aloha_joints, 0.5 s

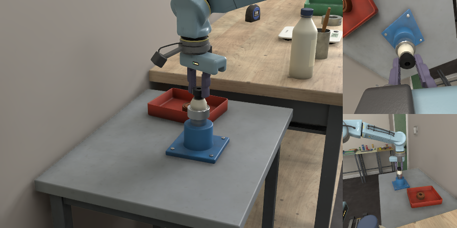R joints -32 39 -24 73 -9 85 97, 622 194 150, 0 -1 -100, -92 39 0, 28. Torso joints 458. Camera 262 1191 555, 35 -84 -41, -92 -38 -1
[-0.564, 0.686, -0.414, 1.268, -0.160, 1.477, 1.693, 0.40, 0.458]

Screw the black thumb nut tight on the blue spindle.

[-0.700, 0.700, -0.664, 1.327, -0.008, 1.489, 2.450, 0.32, 0.458]
